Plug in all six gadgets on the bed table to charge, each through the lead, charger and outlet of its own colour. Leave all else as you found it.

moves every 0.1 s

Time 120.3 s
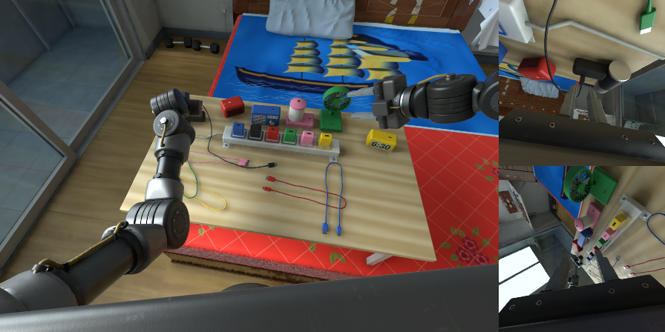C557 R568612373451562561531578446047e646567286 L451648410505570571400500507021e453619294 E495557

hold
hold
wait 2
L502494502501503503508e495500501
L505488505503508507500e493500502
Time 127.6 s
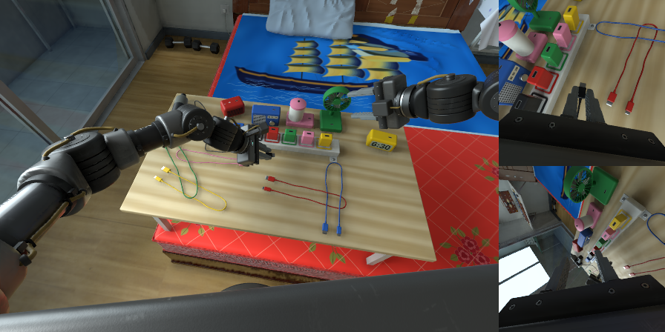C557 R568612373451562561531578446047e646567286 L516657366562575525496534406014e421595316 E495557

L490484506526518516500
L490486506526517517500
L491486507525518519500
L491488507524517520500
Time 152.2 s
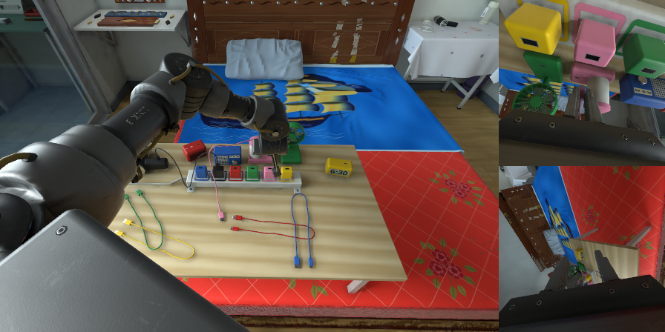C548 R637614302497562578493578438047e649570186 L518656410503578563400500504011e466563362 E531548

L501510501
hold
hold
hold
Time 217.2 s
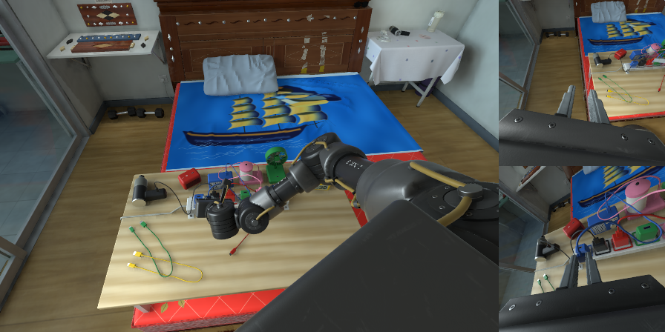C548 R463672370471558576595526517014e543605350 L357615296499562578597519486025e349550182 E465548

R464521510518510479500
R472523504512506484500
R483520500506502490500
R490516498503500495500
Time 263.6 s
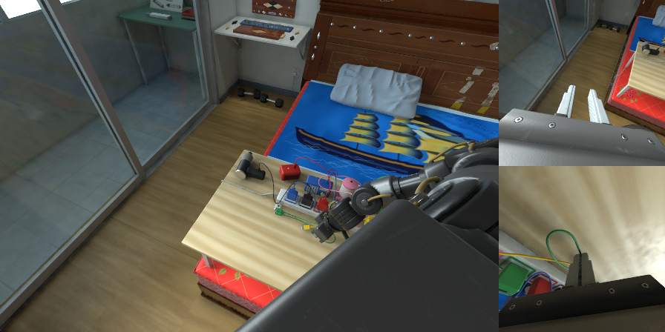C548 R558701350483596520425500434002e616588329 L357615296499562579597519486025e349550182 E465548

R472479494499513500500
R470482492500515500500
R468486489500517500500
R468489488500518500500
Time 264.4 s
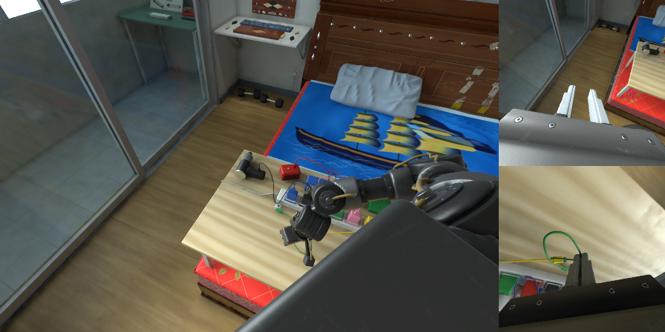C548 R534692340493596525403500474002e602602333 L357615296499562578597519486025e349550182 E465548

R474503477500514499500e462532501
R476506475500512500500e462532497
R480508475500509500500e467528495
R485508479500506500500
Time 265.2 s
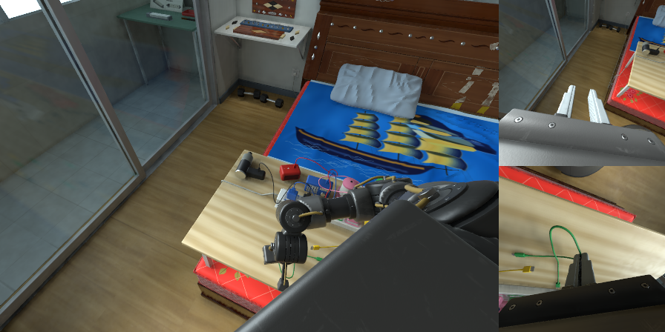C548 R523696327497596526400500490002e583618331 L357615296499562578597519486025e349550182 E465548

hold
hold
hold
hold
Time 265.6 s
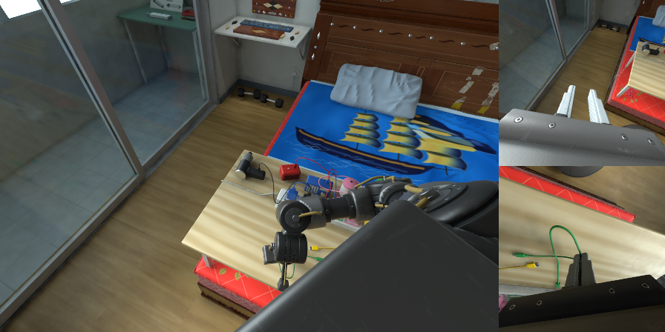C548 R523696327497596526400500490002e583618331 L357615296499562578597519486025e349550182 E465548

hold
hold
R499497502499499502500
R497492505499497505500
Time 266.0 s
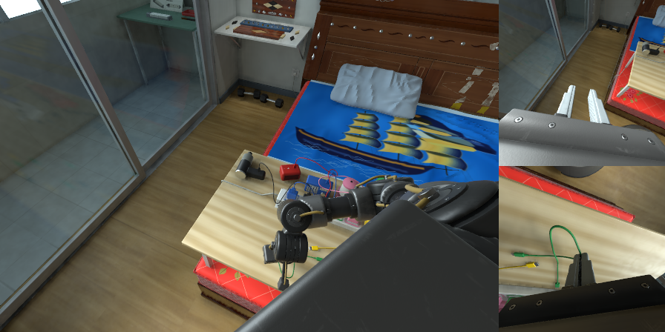C548 R523695328496597526401498489002e584618331 L357615296499562578597519486025e349550182 E465548

R494484510498493510500
R491476515498490513500
R488467520499489514500
R486462523499489513500
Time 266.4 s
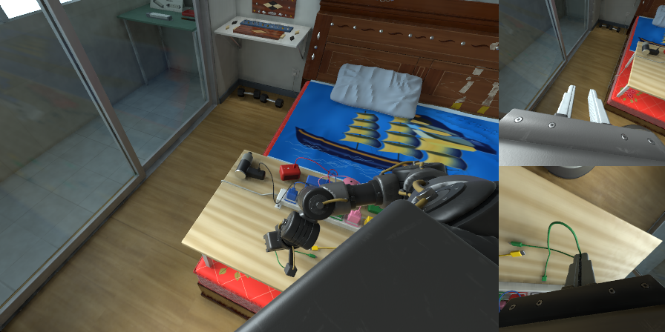C548 R519685334477595522404482477002e596608333 L357615296499562579597519486025e348550182 E465548

R486460525500491510500
R489461525500493506500
R493461525501495504500
R497460526501496502500
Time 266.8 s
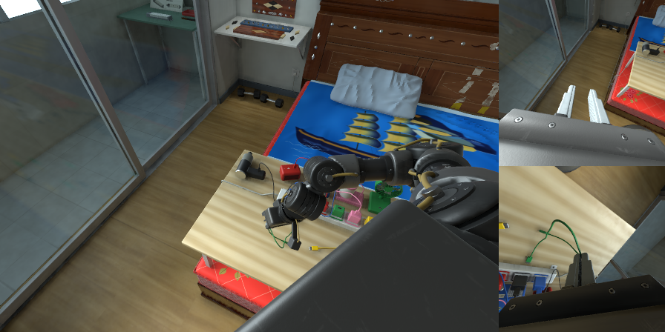C548 R516669344467592520409475468002e600597339 L357615296499562578597519486025e349550182 E465548

R504462524501497501500
R509468522501498499500
R513492507501499498500
R513517492501500497500
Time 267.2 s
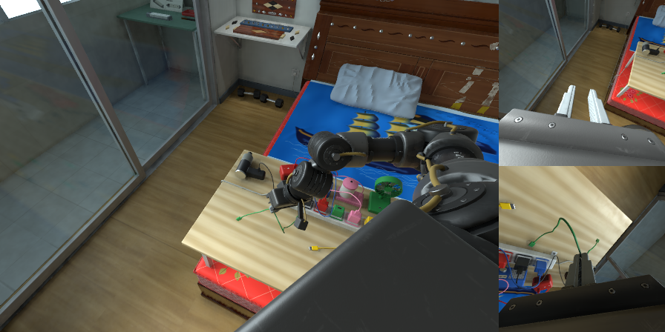C548 R518660350468592521409476466002e602588342 L357615296499562579597519486025e349550182 E465548

R513535480502500496500
R511539477502501495500
R510540476502502495500
R508540476501502495500e499523485
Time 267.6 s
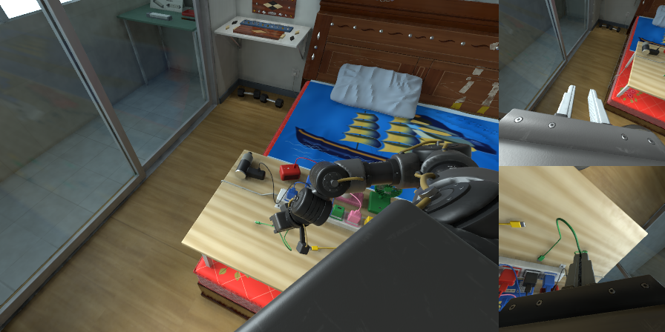C548 R522674342474594523408482466002e603596337 L357615296499562578597519486025e349550182 E465548

R507539475501502495500e498524484
R506539475501502495500e496526482
R507538474502503494500e496527480
R506538474502503494500
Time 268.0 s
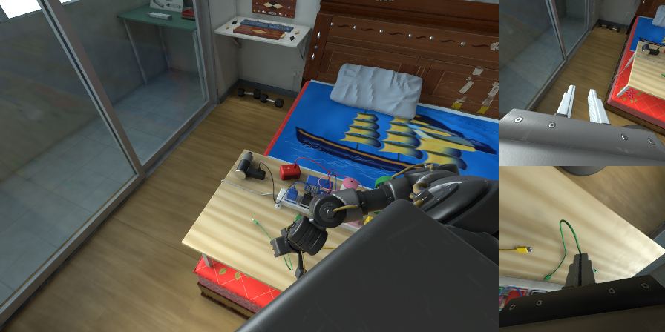C548 R525692331483595525405491470002e602606330 L357615296499562579597519486025e349550182 E465548

R505536476502503494500
R505534478501502495500
R504528481501502496500
R504523485501502497500
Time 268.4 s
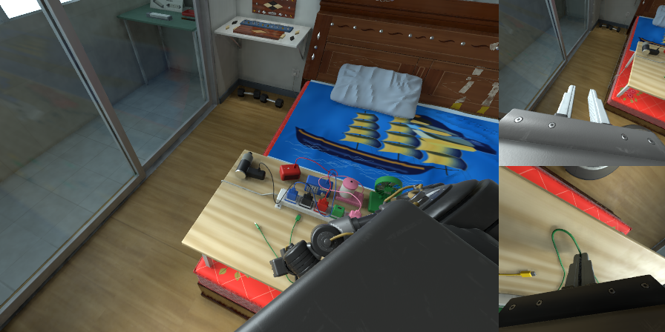C548 R527705323490596527404498473002e599615322 L357615296499562578597519486025e349550182 E465548

R502516489501501497500
R501510493
R500504497
hold
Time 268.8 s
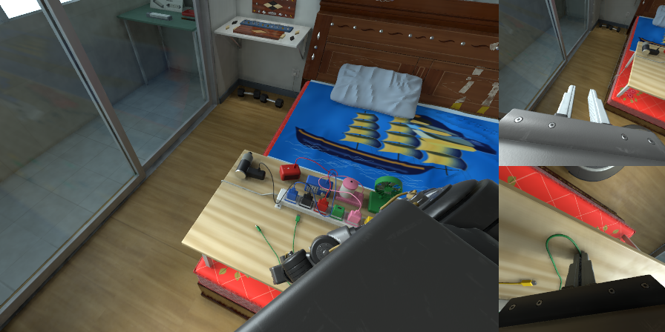C548 R528709320492596528404500473002e598618320 L357615296499562578597519486025e349550182 E465548

R500500500500501500500
hold
hold
hold
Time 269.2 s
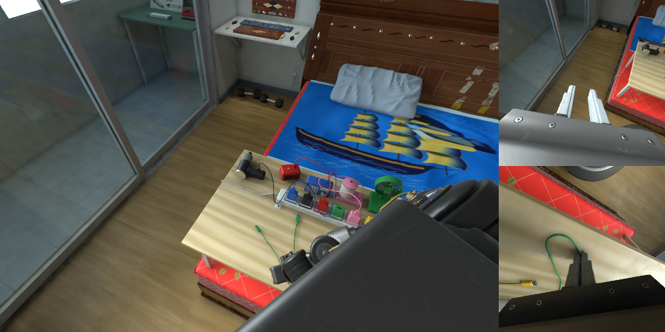C548 R528709320493596528403500474002e597618320 L357615296499562578597519486025e349550182 E465548

hold
hold
hold
hold
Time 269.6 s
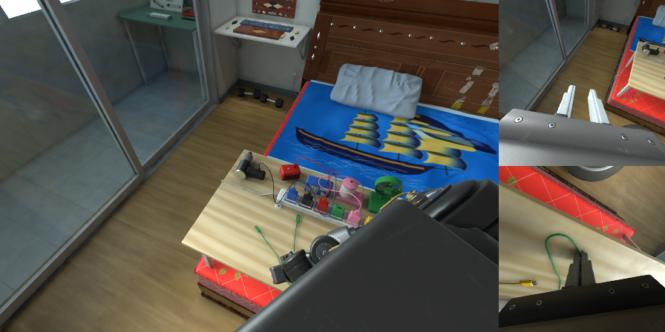C548 R528709320493596528403500474002e597618320 L357615296499562578597519486025e349550182 E465548

hold
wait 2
R500500500500500500527
hold
hold
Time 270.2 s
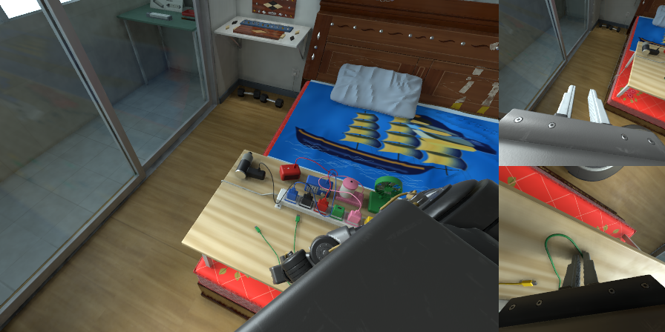C548 R528709320493596528403500474015e597618320 L357615296499562578597519486025e349550182 E465548

hold
hold
hold
R501497501500497500500
R502492503501493498500
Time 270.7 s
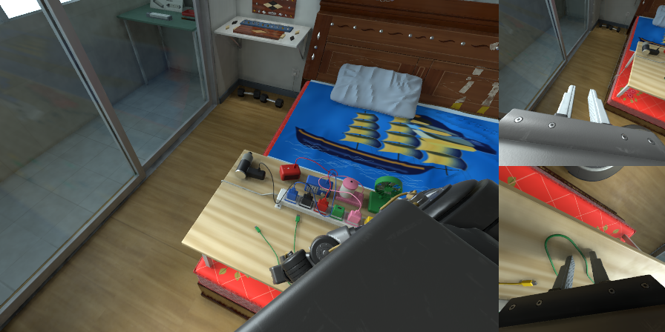C548 R528708320492596528404500473029e598618320 L357615296499562578597519486025e349550182 E465548

R503486506503485496500
R503482510505476494500e501484519
R504482513506469492500e500480524
R505483516507466490500e500479523
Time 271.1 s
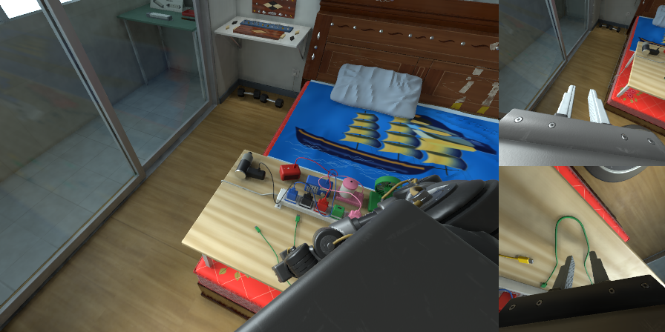C548 R529702324491595531416510446029e598612327 L357615296499562579597519486025e349550182 E465548

R505484516508465489500e500480520
R504485517508465489500e499481518
R504486517509465488500e499482517
R504487518509466487500e498484515
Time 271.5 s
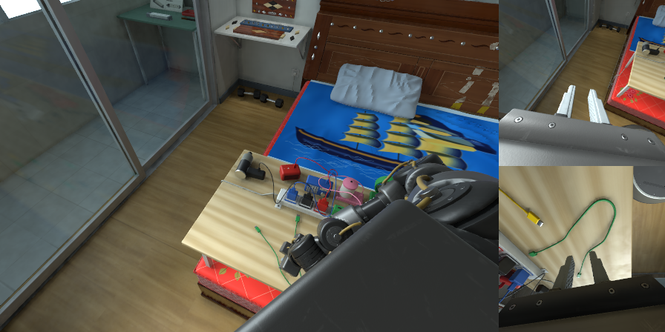C548 R531696330489592537453528416029e598604335 L357615296499562578597519486025e349550182 E465548

R505489518510467485500e496485515
R505489519510467484500
R505489520511468483500
R506490521511469481500
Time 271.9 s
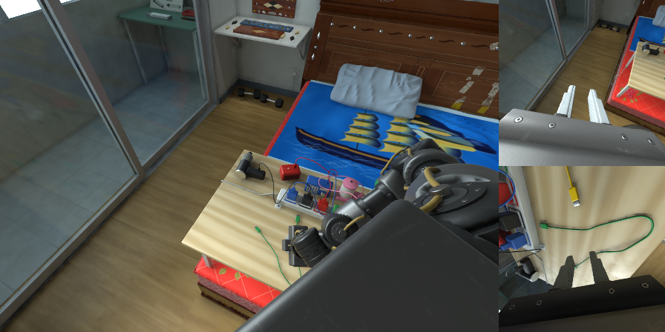C548 R533691338490589544501544410029e596599340 L357615296499562578597519486025e349550182 E465548

R506491521511470479500
R507492521512471477500
R507493522512473475500
R508493524512475473500
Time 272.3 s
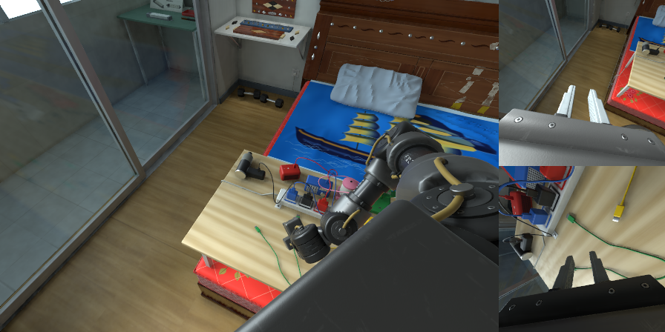C548 R535689345496584553544550425029e586593349 L357615296499562579597519486025e348550182 E465548

R509496523511478472500
R510498523511480471500
R512502523511482469500
R513508524510483467500
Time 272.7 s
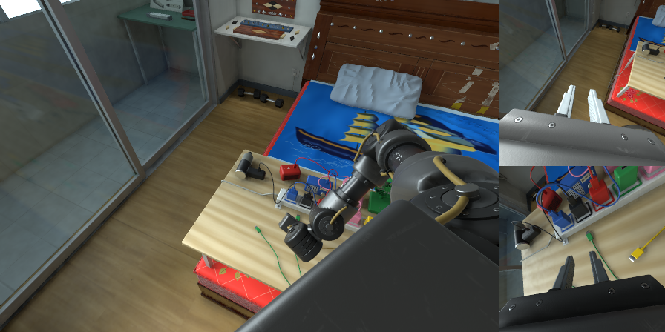C548 R540687356511573568583530454029e581595351 L357615296499562578597519486025e349550182 E465548

R513515523509487470500
R513523519507490475500
R510524512504494484500
R507521506502497491500
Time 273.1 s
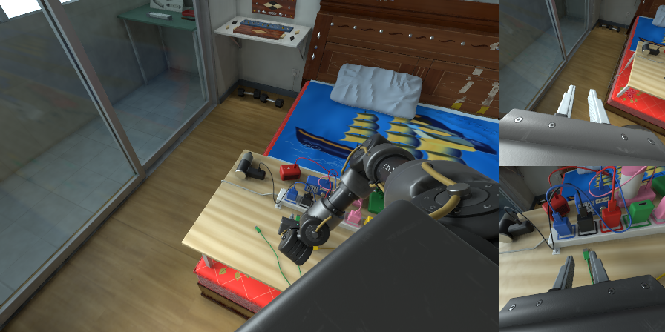C548 R544694363523561576595504468029e576604347 L357615296499562578597519486025e349550182 E465548

R504512503
hold
R501501500
hold
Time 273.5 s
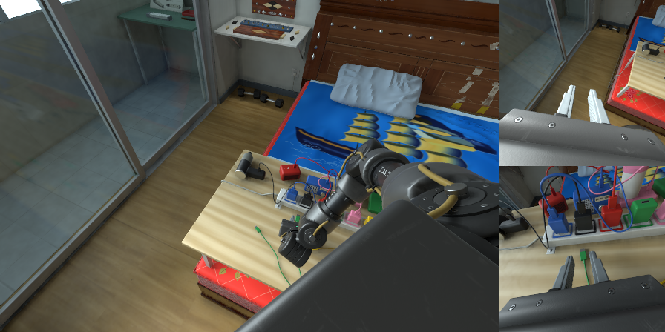C548 R546698364525559577595500470029e574606346 L357615296499562578597519486025e349550182 E465548

hold
hold
R500503502
R501506505
R502510509
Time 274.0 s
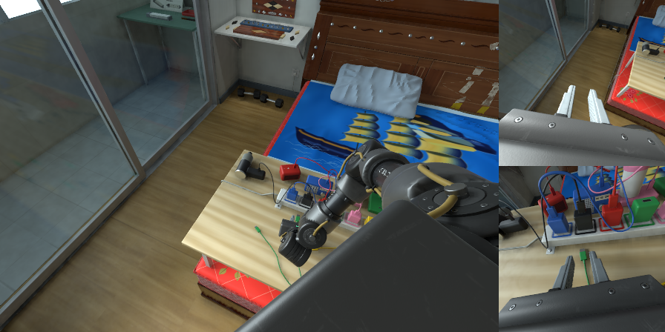C548 R546699365525559577595500469029e574606346 L357615296499562579597519486025e349550182 E465548

R503513511
R503514510
R503512508
R502510506
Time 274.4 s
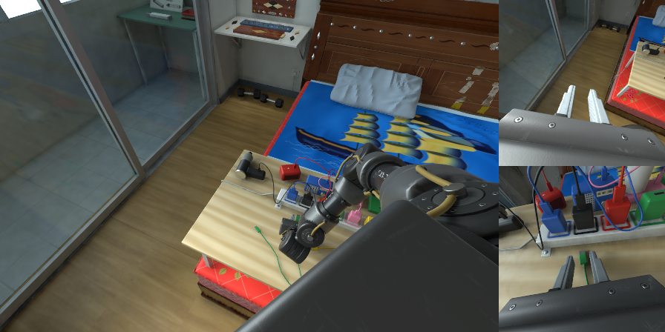C548 R547705369525559577595500469029e572608345 L357615296499562578597519486025e349550182 E465548

R501508504
R501506502
R501504501
hold
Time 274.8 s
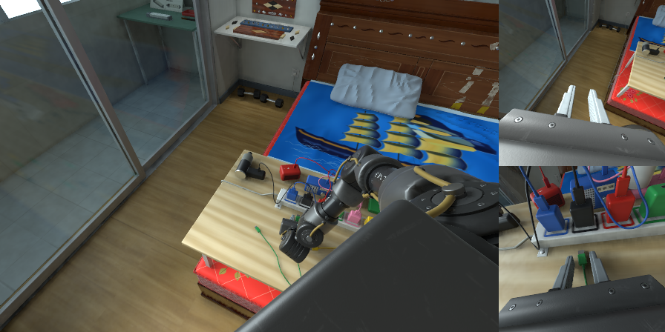C548 R547707370525559577595500469029e572609345 L357615296499562578597519486025e349550182 E465548

hold
R500500500
R500500500500500500478
hold
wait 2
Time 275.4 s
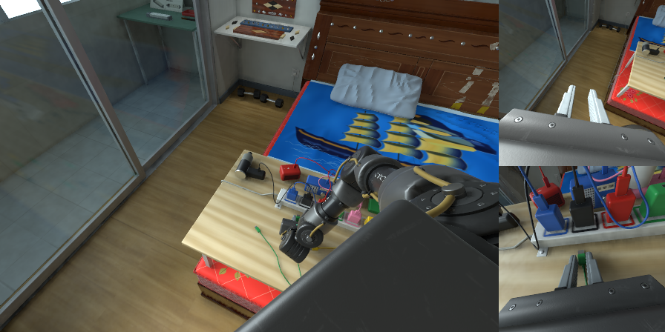C548 R547707370525559577595500469017e571609345 L357615296499562578597519486025e349550182 E465548

hold
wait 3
R499494498
R499486497499501502500
R498474495498504507500
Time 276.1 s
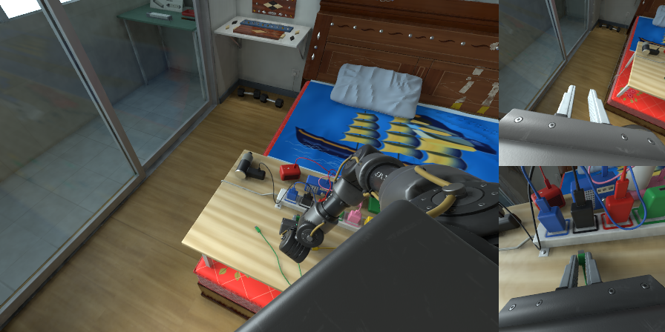C548 R547705369524559577595501469014e573608345 L357615296499562578597519486025e349550182 E465548

R498466493496508512500
R498464493495512517500
R499467494495516519500
R500471496496517520500
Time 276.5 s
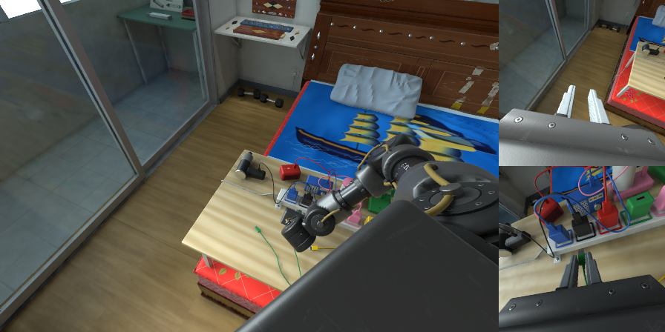C548 R546692367522569569587518454014e589601344 L357615296499562579597519486025e349550182 E465548

R501476498497517518500
R501480500498517517500
R501483500498518516500
R503481500499522518500
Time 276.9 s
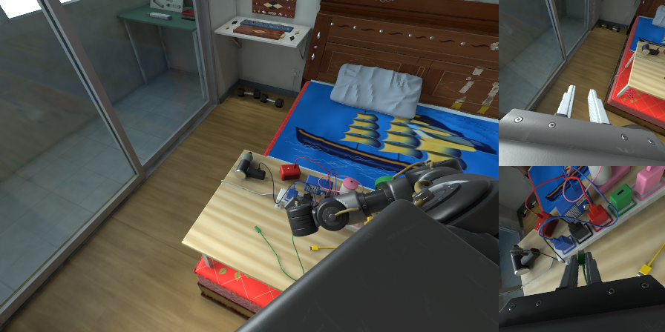C548 R546683366521576561568534435014e604606328 L357615296499562579597519486025e349550182 E465548

R505480500501527519500e514528453
R507481500503530520500e505521465
R506483501504531520500e500515477
R507486501504531520500e499509485
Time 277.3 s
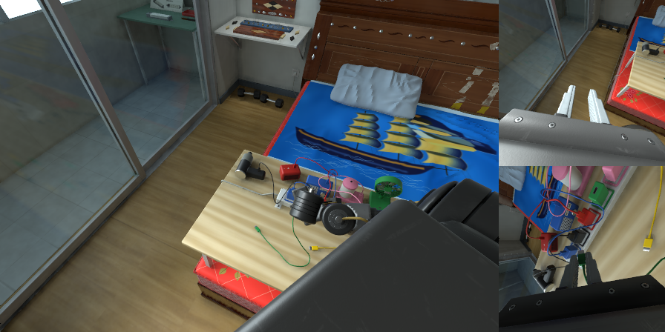C548 R549675366521581555527549417014e608616311 L357615296499562579597519486025e349550183 E465548

R507489501505531519500e499504494
R508490501506531519500
R509490500507531518500
R510490500507531518500
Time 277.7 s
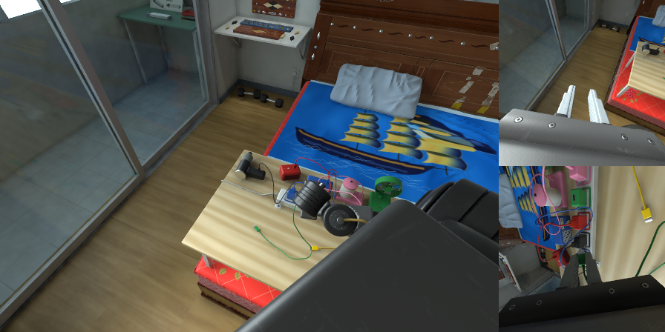C548 R552671366522583552477556420014e608617308 L357615296499562578597519486025e349550182 E465548

R510491500508532518500
R510493501508531518500
R510494501508531518500
R511496500508530518500
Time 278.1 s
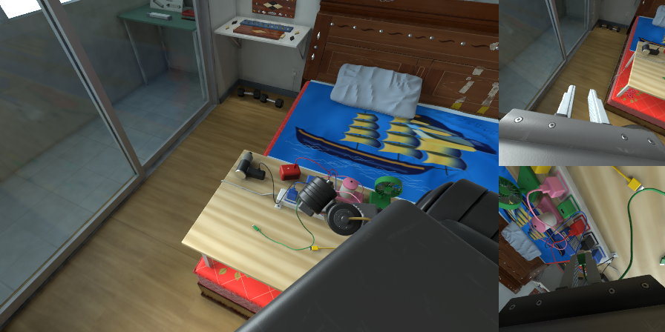C548 R555668366524582551439554442014e610615309 L357615296499562578597519486025e349550182 E465548

R513497500509530518500
R515498501510530518500
R516499501510531519500
R518501500510531519500
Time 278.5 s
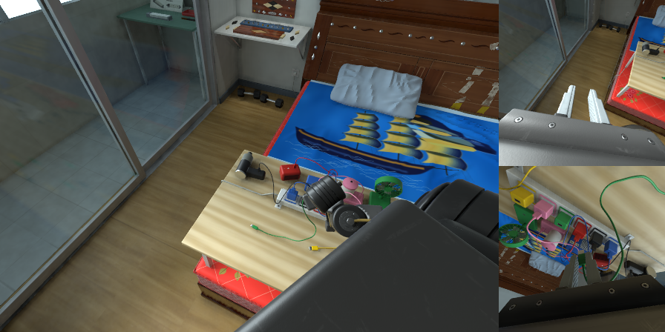C548 R560667366524582552410539480014e613613308 L357615296499562579597519486025e349550182 E465548

R519503500510529518500
R521506500509526516500
R522508501508523515500
R522510501507519512500
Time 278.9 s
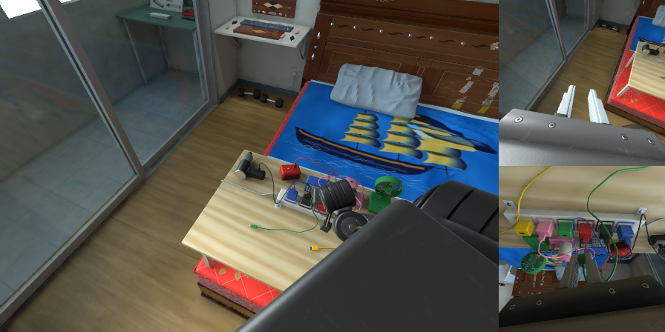C548 R568669366524582552403515521015e611621294 L357615296499562578597519486025e349550182 E465548

R522510500505514508500
R522511500504509504500
R522512498503507503500e428535442
R518511499502505502500
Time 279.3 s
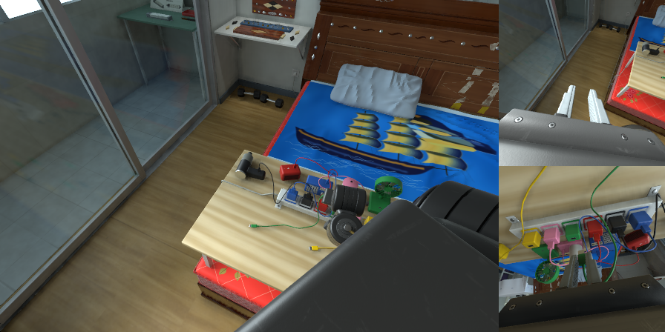C548 R577673366525581553408502540015e584640267 L357615296499562579597519486025e349550183 E465548

R515510499502503501500
R510508499501501501500
hold
R501500500500500500500
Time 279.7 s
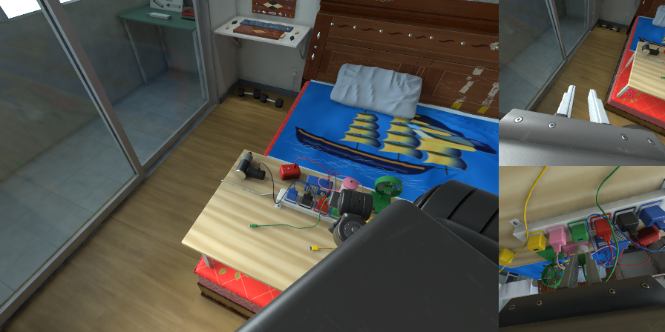C548 R581676365525581553410500543015e571643261 L357615296499562578597519486025e349550182 E465548

hold
R500500500
hold
hold
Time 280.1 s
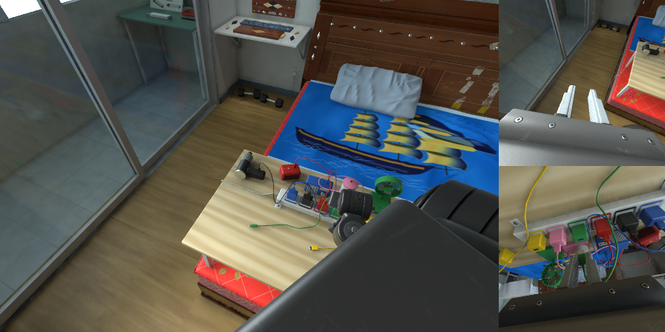C548 R581676365525581553410500543015e572643261 L357615296499562578597519486025e349550182 E465548

hold
hold
hold
hold
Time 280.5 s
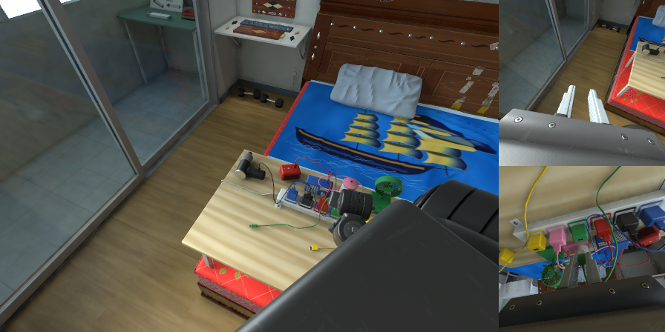C548 R581676365525581553410500543015e572643261 L357615296499562579597519486025e349550182 E465548

hold
hold
hold
hold
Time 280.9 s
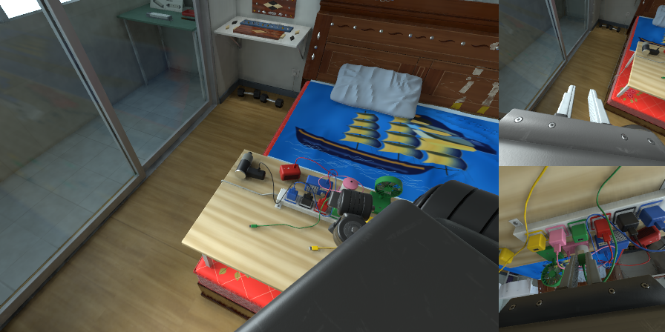C548 R581676365525581553410500543015e572643261 L357615296499562578597519486025e349550182 E465548

hold
hold
hold
hold
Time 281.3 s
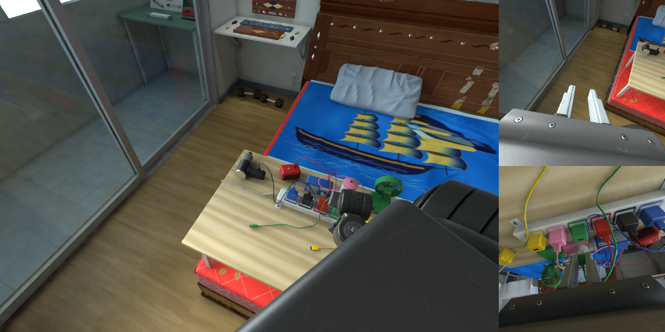C548 R581676365525581553410500543015e572643261 L357615296499562578597519486025e349550182 E465548

hold
hold
hold
hold
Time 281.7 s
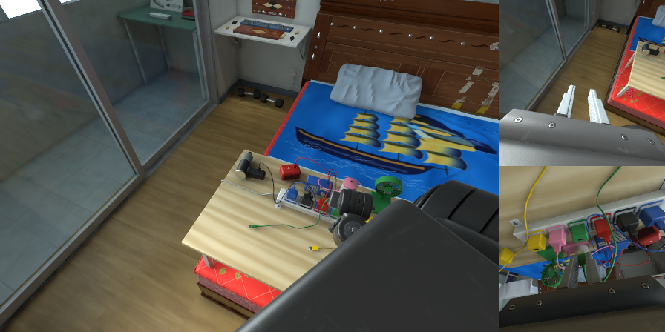C548 R581676365525581553410500543015e572643261 L357615296499562578597519486025e349550182 E465548

hold
hold
hold
hold
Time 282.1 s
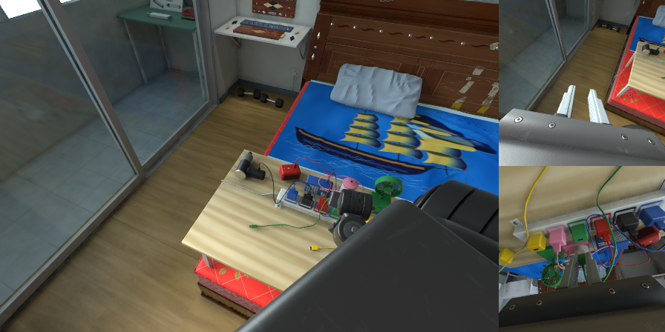C548 R581676365525581553410500543015e572643261 L357615296499562578597519486025e349550182 E465548

hold
hold
hold
hold
